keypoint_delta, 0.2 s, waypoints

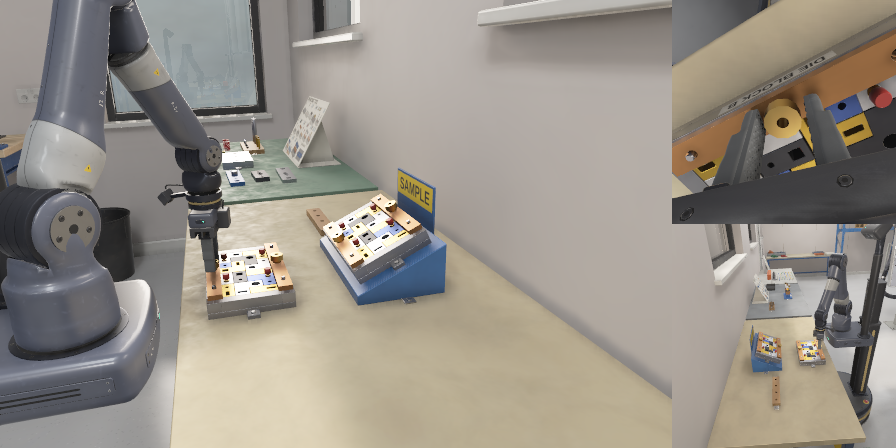R -268 397 952, 0 100 1, -5 -1 100, 33. Base. Camera 457, -1 32 95, 100 3 0

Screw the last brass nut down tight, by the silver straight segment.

R500500500512500536488501462 B500499500
